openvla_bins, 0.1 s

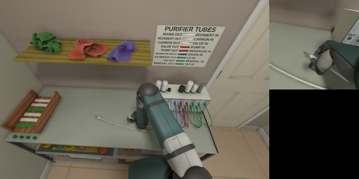R -36 253 1047, -52 50 69, 29 -66 69, 0, tips 18 37 105, 18 59 107, 7 45 62. Base. Head 2 48. Camera 1794, 0 -67 -74

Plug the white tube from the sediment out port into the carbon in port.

141 121 122 118 134 145 0 128 129 127 128 127 128 128 128 128 128 128 128 128 128
